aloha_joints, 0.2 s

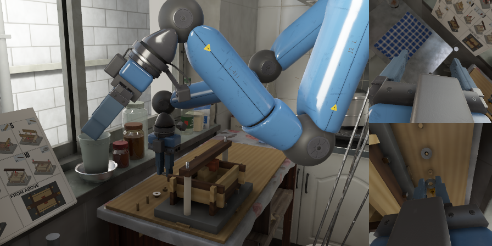R joints -24 40 36 0 -76 -63, 588 22 80, 0 -1 -100, 100 -5 0, 22. L joints 31 8 131 -1 -98 0, 476 465 354, 55 34 -76, 53 -85 0, 94. Torso joints 820. Base. Camera 97 915 496, 42 -88 -24, -90 -43 1
[0.541, 0.135, 2.285, -0.013, -1.718, 0.003, 1.00, -0.427, 0.701, 0.629, 0.001, -1.334, -1.097, 0.24, 0.820, 0.000, 0.000, 0.000]

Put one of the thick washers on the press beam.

[0.542, 0.136, 2.287, -0.013, -1.721, 0.002, 1.00, -0.427, 0.698, 0.638, 0.001, -1.339, -1.097, 0.00, 0.820, 0.000, 0.000, 0.000]
